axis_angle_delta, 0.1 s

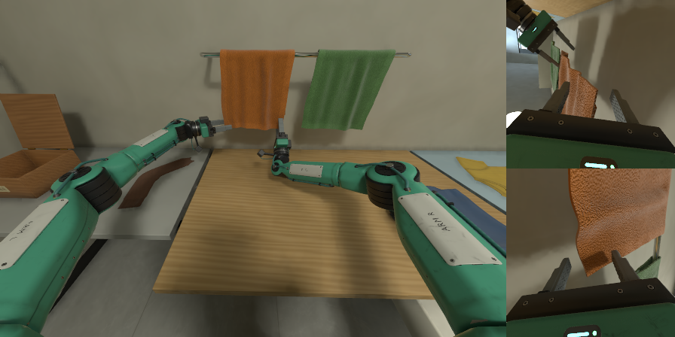R 895 -119 988, 79 1 61, -61 1 79, 70. L 895 124 995, 41 -91 0, 91 41 0, 70. Base. Head 0 34. Camera 145 1 1269, 82 0 -57, 0 -100 0

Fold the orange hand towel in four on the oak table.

right position: 0.8 0.0 0.9; rotation: 0.06 1.00 0.01 0.2
left position: 0.5 -1.3 0.0; rotation: 0.31 -0.91 -0.26 0.1
base: 0.0 0.0 0.0
head: -0.1 0.1
